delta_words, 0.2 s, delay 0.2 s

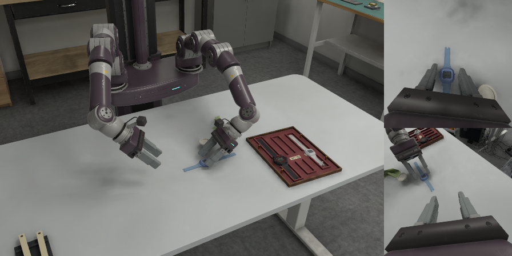R -110 755 945, 72 69 0, 1 -1 -100, 50. L 56 841 1057, -68 68 -26, -36 -1 93, 52. Base. Camera 869, 0 56 83, 100 -1 0

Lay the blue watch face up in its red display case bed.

R up 1 away 1 L left 2 down 13 tipaway 0 B500500500
